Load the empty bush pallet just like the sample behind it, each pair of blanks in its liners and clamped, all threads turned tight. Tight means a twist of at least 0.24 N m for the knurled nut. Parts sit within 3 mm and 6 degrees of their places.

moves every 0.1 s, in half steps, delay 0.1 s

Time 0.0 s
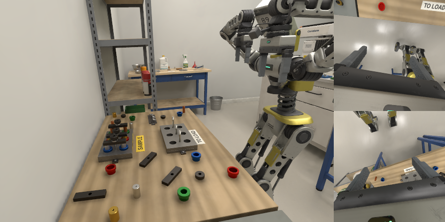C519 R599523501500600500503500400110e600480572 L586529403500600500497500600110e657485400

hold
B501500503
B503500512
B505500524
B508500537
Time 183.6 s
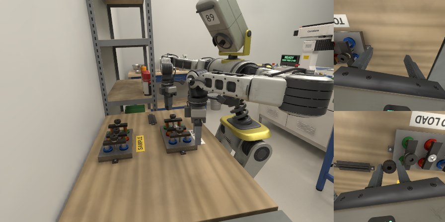C519 R499581486500600500553500415033e499522560 L524581399500600500492500400080e571528344

R523490410498434500500
R525496403498436500500
R527506402498440500500
R522524416498456500500e490508410
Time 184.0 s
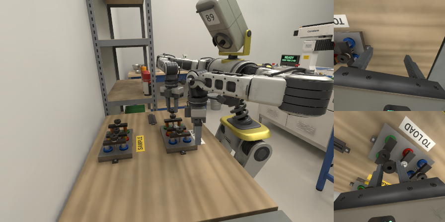C519 R504580466500600500586500449033e492521540 L524581399500600500492500400080e571528344

R517538436500474500500
R510540465500488500500
R503534487
R500518498
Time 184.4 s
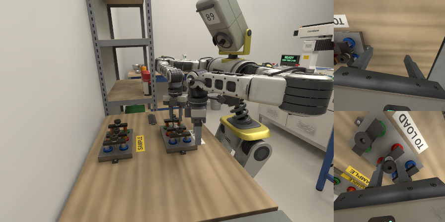C519 R507587454500600501594500466033e491524524 L524581399500600500492500400080e571527344

hold
R500500500
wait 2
R500502500
R500504500
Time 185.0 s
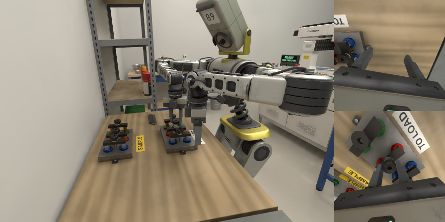C519 R507589454500600500594500465033e491526524 L524581399500600500492500400080e571527344

R500506502
R498506500
R498506500
R500506500
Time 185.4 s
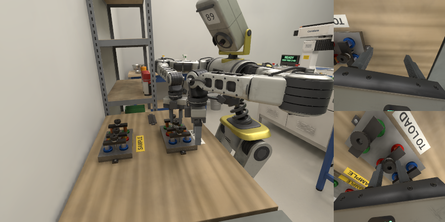C519 R507590454500600500594500465033e491526524 L524581399500600500492500400080e571527344

R502506500
hold
hold
R500500500498544500500
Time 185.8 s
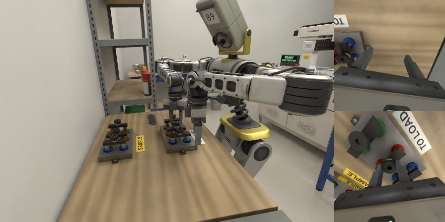C519 R507591454500600500594500465033e491527524 L524581399500600500492500400080e571527344

R500500500498590500500
R500500500500608500500
R500500500500608500500
R500500500500610500500
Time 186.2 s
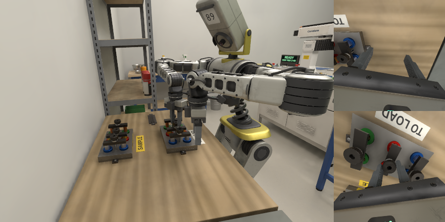C519 R507591454500600500564500423033e491527524 L524581399500600500492500400080e571527344

R500500500500610500500
R500500500500608500500e500494500
R500500500500608500500
R500500500500610500500
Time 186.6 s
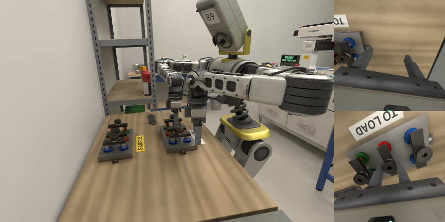C519 R507591454500600500490500401033e491527524 L524581399500600500492500400080e571527344

R500500500498610500500
R500500500498610500500e500494502
R500500500500610500500
R500500500500608500500
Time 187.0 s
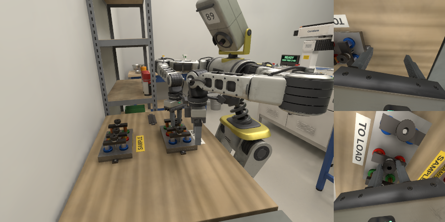C519 R507591454500600500421500439033e491526524 L524581399500600500492500400080e571527344

R500500500500608500500
R500500500500610500500
R500500500500610500500e501490498
R500500500500610500500
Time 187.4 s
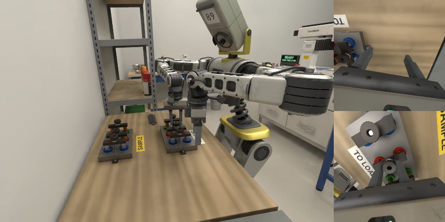C519 R507591454500600500401500515033e491525524 L524581399500600500492500400080e571527344

R500500500500610500500
R500500500500610500500
R500500500500608500500
R500500500500608500500
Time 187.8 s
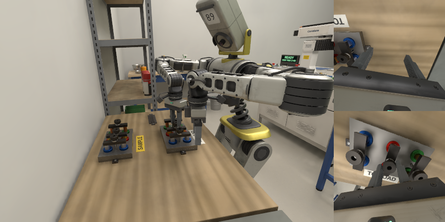C519 R507591454500600500443500582033e491524524 L524581399500600500492500400080e571527344

R500500500500610500500
R500500500500610500500
R500500500500610500500e501488498
R500500500500608500500
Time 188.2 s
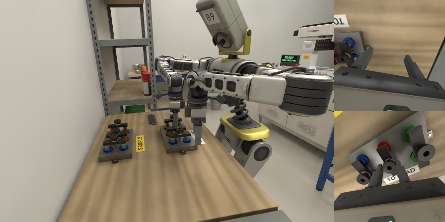C519 R507591454500600500519500598033e491523524 L524581399500600500492500400080e571527344

R500500500500602500500
R500500500500564500500
R500500500500524500500
hold
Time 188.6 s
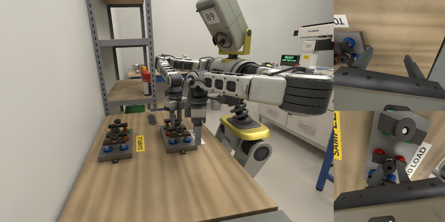C519 R507591454500600500576500565033e491522523 L524581399500600500492500400080e571527344

hold
R500500500500458500510
R500500500500414500509
R500500500500396500500
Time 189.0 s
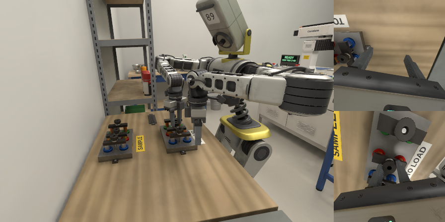C519 R507591454500600500570500572037e491522523 L524581399500600500492500400080e571527344

R500500500500396500500
R500502500500396500500
R500502500500396500500
R500500500500394500500
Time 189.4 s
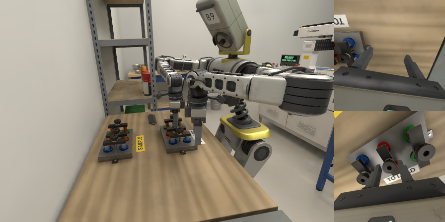C519 R507591454500600500500500600042e491524524 L524581399500600500492500400080e571527344

R500498500500394500500
R500500500500396500500
R500500500500396500500e500500500
R500500500500396500500
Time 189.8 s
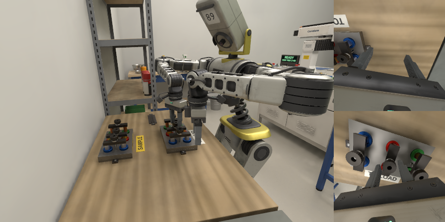C519 R507591454500600500430500572042e491525524 L524581399500600500492500400080e571527344

R500500500500394500500
R500500500500394500500
R500500500500396500500
R500500500500396500500
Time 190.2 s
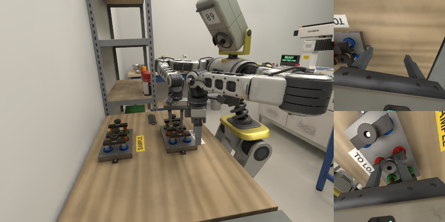C519 R507591454500600500400500502042e491525524 L524581399500600500492500400080e571527344

R500500500500396500500
R500500500500396500500
R500500500500394500500e500500500
R500500500500394500500
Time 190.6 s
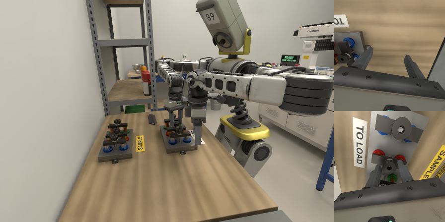C519 R507591454500600500427500432042e491526524 L524581399500600500492500400080e571527344

R500500500500396500500
R500500500500396500500
R500500500500396500500
R500500500500394500500
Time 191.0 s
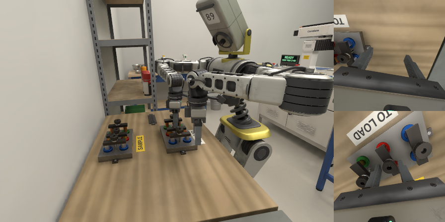C519 R507591454500600500496500400042e491527524 L524581399500600500492500400080e571527344

R500500500502408500460
R500500500502482500460
R500500500500560500490e500490502
R500500500500598500490
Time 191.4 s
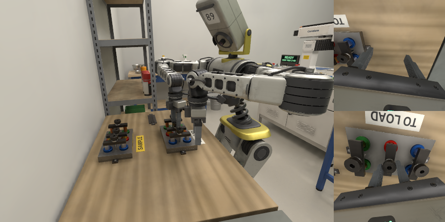C519 R507591454500600500546500411032e491528524 L524581399500600500492500400080e571527344

R500500500500604500490
R500500500500606500500
R500500500500606500500
R500500500500606500500
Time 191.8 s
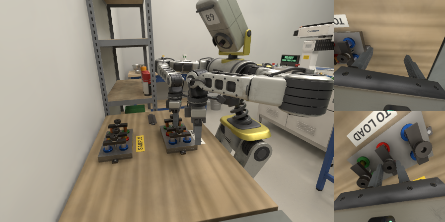C519 R507591454500600500474500404032e491526524 L524581399500600500492500400080e571527344

R500500500500604500500
R500500500500604500500
R500500500500606500500
R500500500500606500500
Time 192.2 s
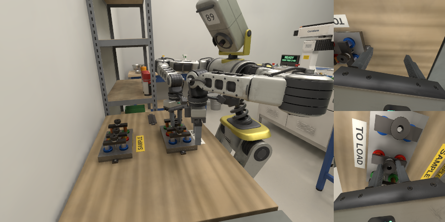C519 R507591454500600500414500449032e491526524 L524581399500600500492500400080e571527344

R500500500500604500500
R500502500500604500500e500492500
R500502500500606500500
R500502500500606500500
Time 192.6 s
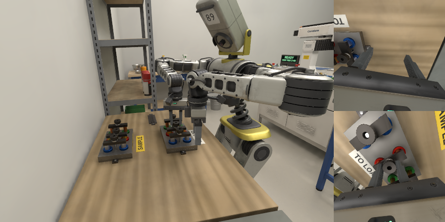C519 R507591454500600500403500524032e491525524 L524581399500600500492500400080e571527344

R500502500500606500500
R500502500500606500500
R500502500500604500500
R500502500500604500500e501492498
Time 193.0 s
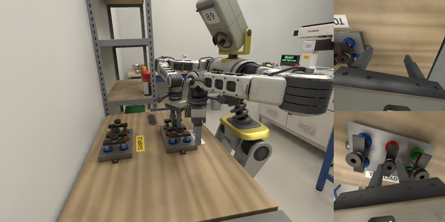C519 R507591454500600500448500586032e491524524 L524581399500600500492500400080e571527344

R500502500500606500500
R500502500500606500500
R500502500500604500500
R500502500500604500500
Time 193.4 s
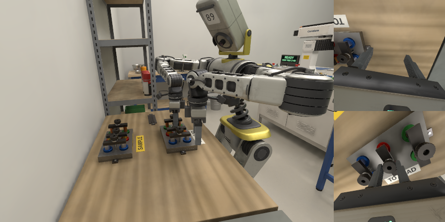C519 R507591454500600500523500597032e491523524 L524581399500600500492500400080e571527344

R500502500500598500500
R500500500500562500500
R500500500500524500500
hold
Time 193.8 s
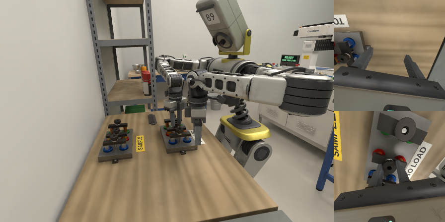C519 R507591454500600500577500564032e491523523 L524581399500600500492500400080e571527344

hold
R500500500500456500510
R500500500500414500500
R500500500500396500500e500500500
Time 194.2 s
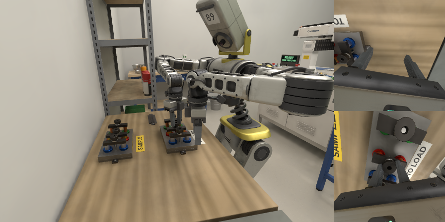C519 R507591454500600500570500571042e491523524 L524581399500600500492500400080e571527344

R500500500500394500500
R500500500500394500500
R500502500500396500500
R500500500500396500500
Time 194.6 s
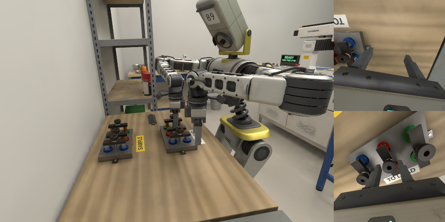C519 R507592454500600500500500600042e491523524 L524581399500600500492500400080e571527344

R500500500500394500500
R500500500500394500500
R500500500500396500500
R500500500500396500500
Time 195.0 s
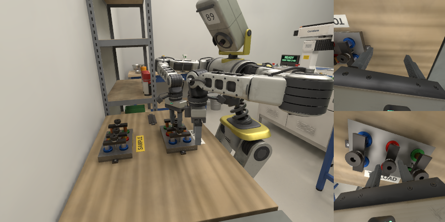C519 R507592454500600500430500572042e491525524 L524581399500600500492500400080e571527344

R500500500500394500500
R500500500500394500500e500500500
R500500500500396500500
R500500500500396500500
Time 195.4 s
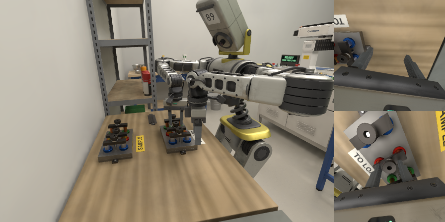C519 R507592454500600500400500502042e491526524 L524581399500600500492500400080e571527344

R500500500500394500500
R500500500500394500500
R500500500500394500500
R500500500500396500500
